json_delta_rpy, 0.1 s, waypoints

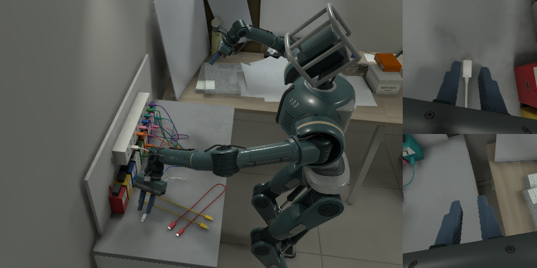R 461 -409 260, 57 -1 -82, 0 -100 1, 22. L 624 336 41, 17 55 -82, 95 -30 0, 25. Base. Camera 318 1189 1175, 9 -75 -65, -99 -13 2

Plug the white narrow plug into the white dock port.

{"right": {"position": {"x": 0.3, "y": 0.4, "z": -0.1}, "rotation": {"roll": 0.5, "pitch": 0.1, "yaw": 0.6}}, "left": {"position": {"x": 0.0, "y": 2.0, "z": -7.0}}, "base": {"forward": 0.1, "left": -0.5, "turn_left": 0.0}}
